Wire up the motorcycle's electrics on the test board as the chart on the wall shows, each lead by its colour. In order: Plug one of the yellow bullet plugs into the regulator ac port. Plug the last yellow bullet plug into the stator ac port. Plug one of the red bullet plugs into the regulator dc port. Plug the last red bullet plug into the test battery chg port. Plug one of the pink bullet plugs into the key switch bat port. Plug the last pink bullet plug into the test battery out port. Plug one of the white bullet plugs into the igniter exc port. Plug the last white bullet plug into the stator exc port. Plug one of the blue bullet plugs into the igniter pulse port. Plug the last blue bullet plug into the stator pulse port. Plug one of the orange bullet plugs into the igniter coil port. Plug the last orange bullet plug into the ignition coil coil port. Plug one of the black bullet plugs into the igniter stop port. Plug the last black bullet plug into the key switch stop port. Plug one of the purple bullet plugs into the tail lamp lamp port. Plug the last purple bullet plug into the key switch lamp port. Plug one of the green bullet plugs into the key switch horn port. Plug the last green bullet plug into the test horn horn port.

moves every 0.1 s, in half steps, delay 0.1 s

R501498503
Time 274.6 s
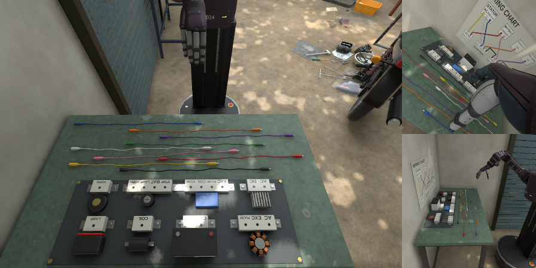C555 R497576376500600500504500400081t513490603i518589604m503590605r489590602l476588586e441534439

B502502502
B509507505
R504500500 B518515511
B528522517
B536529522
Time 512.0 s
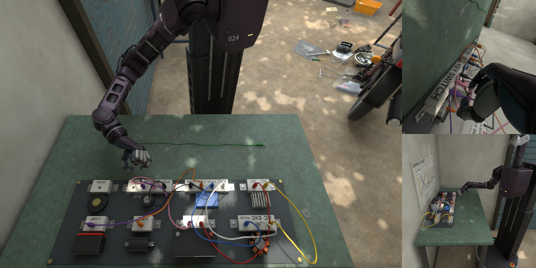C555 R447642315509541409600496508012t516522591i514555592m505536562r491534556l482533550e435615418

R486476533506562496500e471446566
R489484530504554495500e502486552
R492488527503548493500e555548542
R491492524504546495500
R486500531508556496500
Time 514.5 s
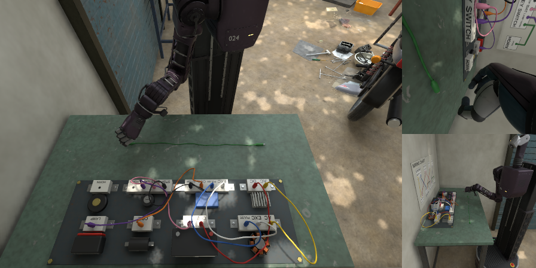C555 R428642348421561503497501400010t515524591i514555592m505537562r491534556l482533550e475636430

R504550512499492497500e463476548
R506564513499490497500e462472550
R505558508500492500500e472478536
R505542504500496500500e483488517
R504528500e489494507
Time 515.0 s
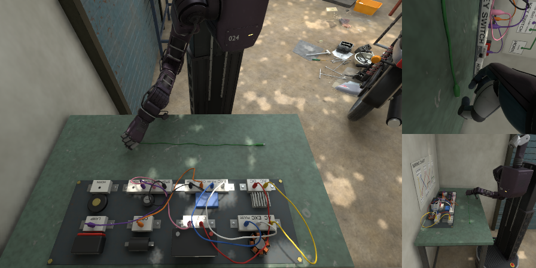C555 R429653350421562498503500400010t515524591i514555592m505537562r491534556l482533550e468632440

R503522499e488494504
R501512498
hold
hold
Rt501504500i501495500
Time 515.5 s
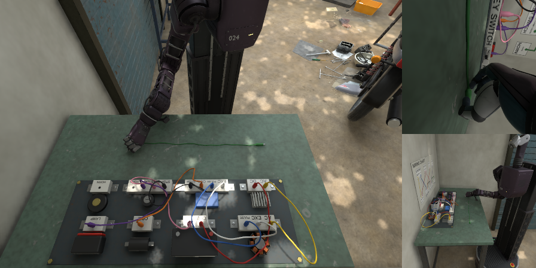C555 R429658350421562497503500400009t514524590i514555592m505537562r491534556l482533550e466630440

hold
hold
R502502501i500495500
Rt500502500i500495500
Ri500495500
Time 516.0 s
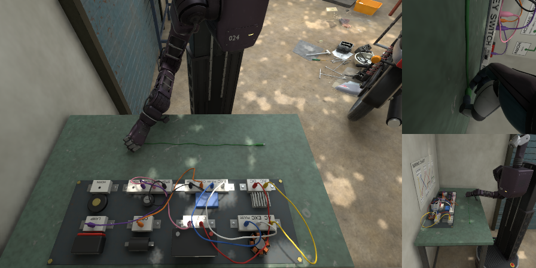C555 R429658350422562497504500400003t514528590i515550592m505537562r491534556l482533550e466630440

Rt500498500i500498500
Rt501506496i502491495m500500499r500500499l500500499
Rt503516491i504484489m500500497r500500497l500500498
Rt503522486i505479483l501500498
R502500501t503521487i505480485m500500497l501501498
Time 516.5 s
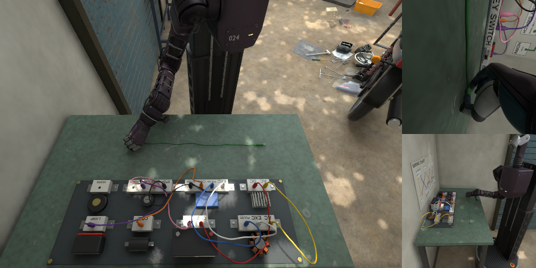C555 R429658350422562497504499400001t515528590i515548591m505537561r491534554l482533548e466630440

R502488501t503522486i505479484m500500497r500500498l501501498e483494500
R501472498499502497500r500500498e475490499
R502446494492508486500t503520487i505480485m500500497r500500498l500500498e474494490
R504426489486516474500t502516491i503484489r500500498l500500498
R506412479476526457500t501511494i502488492m500500497r500500498
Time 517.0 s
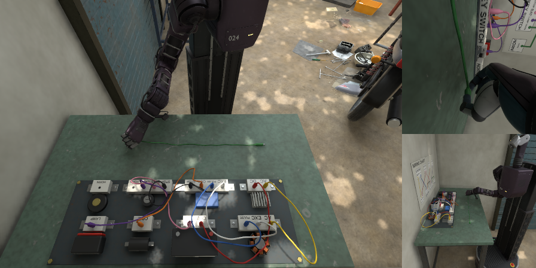C555 R429653349424564497501498400001t515529590i515548592m505537557r492534551l482534546e462629440

R506412472470530448500r500501498l500500498
R505434474476526457500t501510494i501489493m500500498r500501498
R506464483486516474500t502510495m500501498l500501499
R505482487491510484500r500501498l500501499
R502482490492508488500e472488490
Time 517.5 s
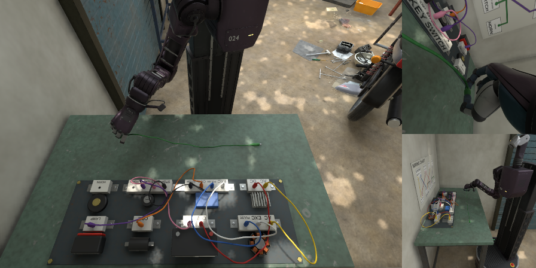C555 R431637344449586496479483404001t514529590i519547592m505537553r492534548l482534543e461632428

R494476487490510488500r500501499e375424513
R502484488492508486500e307354520
R508492490495508485500t503511494i498488492r500501500e332352504
R512494490495506485500t503514493i499486491e403396485
R511488489493508485500t504516491i500484489e454444485
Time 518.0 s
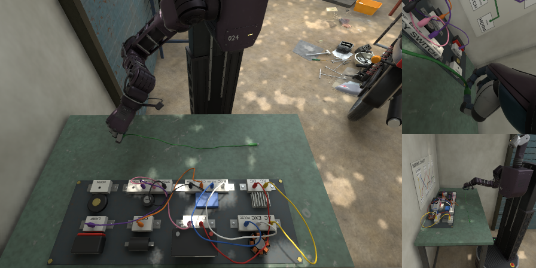C555 R431633342459591493469479407001t514529590i518547592m505538552r492536547l482535543e434612428

R509484482490510481500t503515492i501485490e474470484
R510478461480522463500t503510494i502489493r500501499e484484468
R515476437470532444500e481480453
R519480420463538433500e478472445
R521490416463540433500t501513493i503488492e488486446
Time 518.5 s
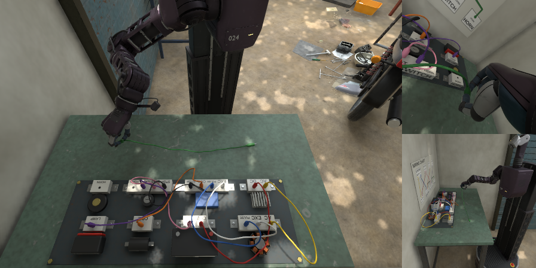C555 R434629332486597483447478418002t516528590i515547592m505538552r492537546l482535543e426603421

R524500413463540433500t501516492i503486491e513524449
R525510411463540433500t501518490i504484489e535556451
R526532414465536440500t502520488i505482487e553574456
R524550424471530451500t502522485i505480484e561574463
R522558446481518470500i505479483e551556476
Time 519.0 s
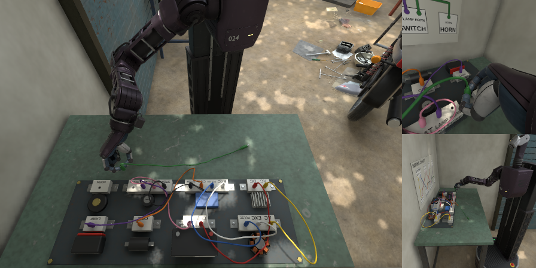C555 R441632310526584453416495446002t516528590i515547592m505538552r492537546l482535543e429609409

R515548471
R509530493
R504512500
Rt501518488i504483487
Rt501514492i503487491m500501499l500501499
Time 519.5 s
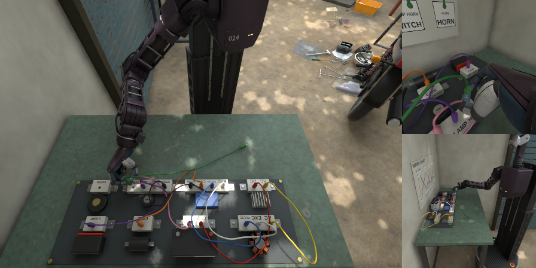C555 R443640304531579446413500450001t516529591i516548592m505538552r492537546l482535543e437617405

Rt500510494i502489493
R498500499
R489502500
R477508498497500501500
R467520498
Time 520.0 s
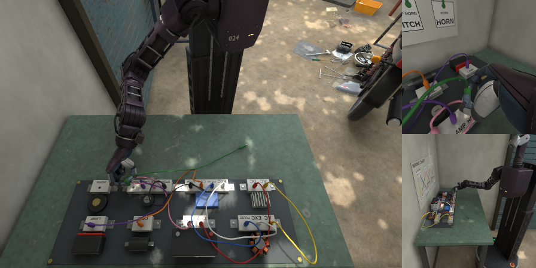C555 R442640304531579446413500450002t515529590i518547592m505539552r492537546l481536542e437617405

R471526498495502502500
R483528500t501510495m500499501l500499501
R506520502
R528512504
R537504505
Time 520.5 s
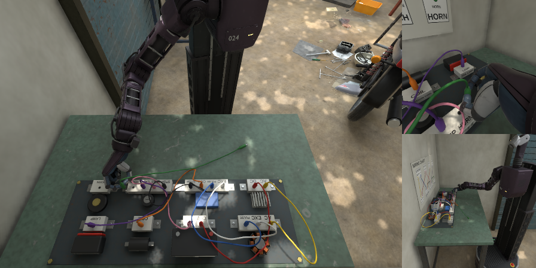C555 R438645304530577444413498451001t515529590i518547592m505538552r492537546l481535542e438618407

R528502504
R516502504
R508502501
R504504501
R502508501
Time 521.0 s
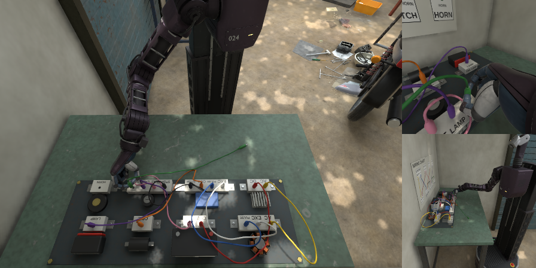C555 R442646304530577444413498451001t515529590i518547592m505538552r492537546l481535543e441621408

R504512501
R506512502e497500501
R506512502t501512494i500487492e497498503
R502510501t502515493i501485491r500499501e497498501
Rt502517491i502483489
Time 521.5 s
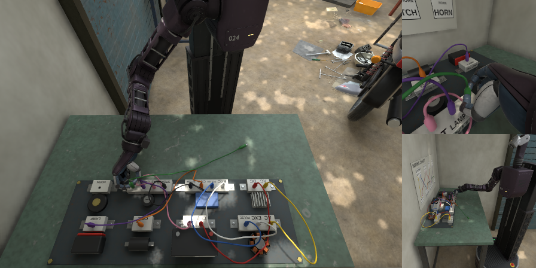C555 R443648305530577444413497451001t515528590i518547592m505538552r492537546l481535543e441621408

Rt503519489i503481487
Rt503521487i505479484
Rt503523485i505478482
hold
hold
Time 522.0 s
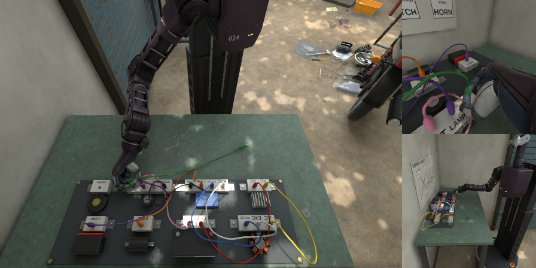C555 R443648305530577444413497451002t515528590i516548592m505538552r492536547l481535543e441621408

R503510499
R504514500
R504520501
R504522501
R504524501
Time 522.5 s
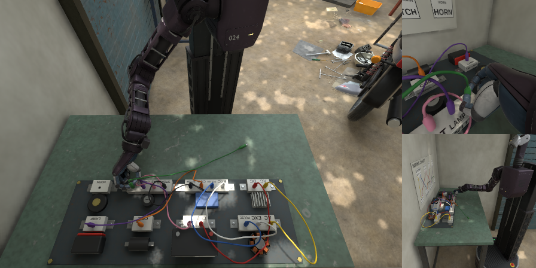C555 R443649305529577443413497451001t516529590i516548592m505538552r492536547l481535543e441621408

R504522500
hold
hold
R504506501
R502496501
R502494501
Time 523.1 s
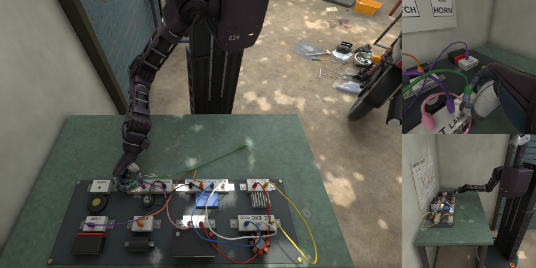C555 R443650305529577444413497451001t516529590i516548592m505538552r492536547l481535543e441622408

hold
Rt502521487i504480485r499501499
hold
R502496501500498500500t503522485i505478483
Rt503524483i506476480
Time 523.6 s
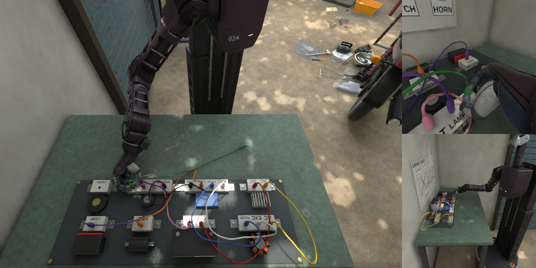C555 R443650305530578444413498451001t515529591i516548593m505538552r491536547l481535543e441622408

R502496501
hold
Rt503522485i506478482m500500501r500499501
R502498501t501513493i503488491m500499504r500498503l501500501
Rt500499499i500502497m500498507r500499505l501499504
Rt499495499i499507498m500500505r500499505l501498507
R500492506t499494500i499508499m500500503
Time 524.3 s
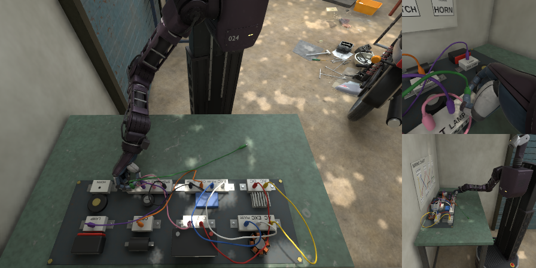C555 R443649305530578444413498450001t515529591i515548592m505536556r491535549l482535544e441621408

R495482513t500494500i499507500m500500502
R494462528502498501500t500498500i500502500m500500504r500500502
R498436544501492503500
R525422552501482503500
R566430552502470505500r500500501e460456532
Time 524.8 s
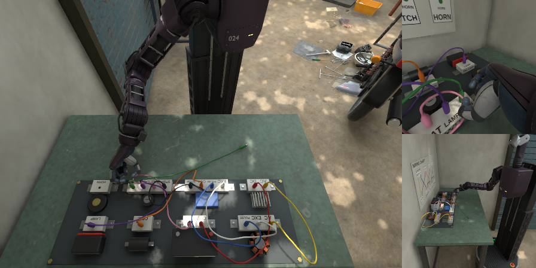C555 R442642309531578445414498449010t514523590i515556591m506536562r491535554l482533550e437618412

R600450546505460508500
R619474540507454509500
R628492535507450509500r500499501
R631498532505448508500e484482473
R629500531505446508500
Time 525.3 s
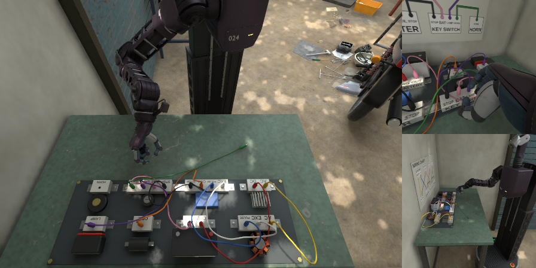C555 R464632321541582460435495424010t514523590i515555591m505537563r491535555l482533550e431611416

R631500532507446509500
R629500531507446509500
R629502531505446508500
R631504532505446508500
R630510534505450508500
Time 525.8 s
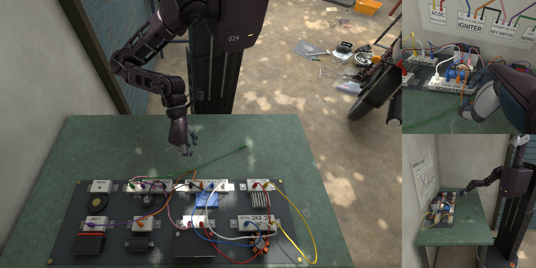C555 R492632328546587481470495405010t514523590i515555591m505537563r491534555l482533550e430609402

R630514536505452508500
R627520537506456507500e566538431
R610518532504466506500e554518435
R579516523503476503500e535502445
R546510513502486501500e520496465
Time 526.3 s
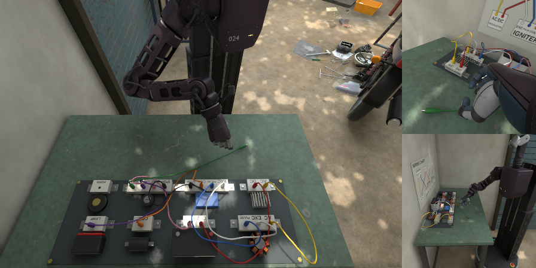C555 R525636338543590504511499401010t514523590i515555591m505537563r491534555l482533550e444617386

R521504506e506498483
R507500503e502496494
hold
hold
hold
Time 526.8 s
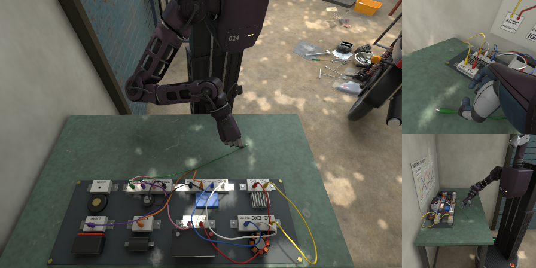C555 R530637340542591507517500401010t514523590i515555591m505537563r491534555l482533550e446617381

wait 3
R501500503
hold
hold
R502500501
R504504501
R511518506
R521540512499502502500
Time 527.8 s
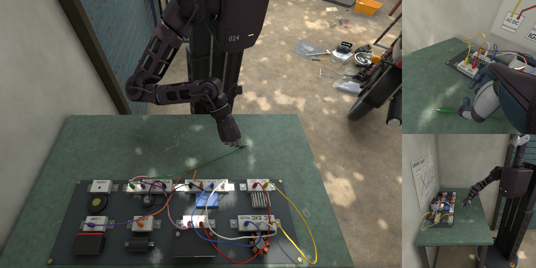C555 R531637340542591507517500401010t514523590i515555591m505537563r491534555l482533550e446617381

R531572520499506502500
R536592524500506500500
R527586519500504500500
R515564510500502500500
R505540504
